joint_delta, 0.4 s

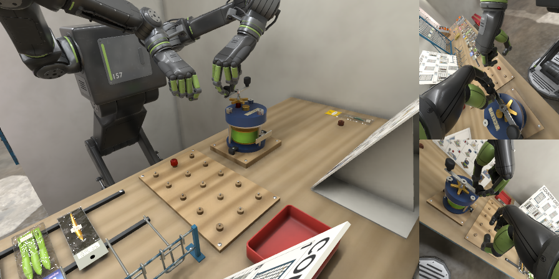R joints 126 14 -107 122 -101 73 -74, 384 22 173, 0 0 -100, 100 9 0, 13, tips 18 27 106, 18 67 108, 6 43 74, -10 40 66, -22 39 60. L joints 114 39 -107 88 138 -69 -54, 461 111 200, -5 3 -100, 10 100 2, 12, tips 15 -34 124, 24 -61 125, 6 -61 125, -10 -43 56, -22 -42 50. Torso joints 358. Base. Camera 919 -343 408, -67 55 -49, 66 75 -7

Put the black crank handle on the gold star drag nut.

R500500500500500500500501t500499500i500501500m500500500r500500500l500500499 L496499500497498501497488t502480492i497514495m500509495r500500500l500500500 B500500500
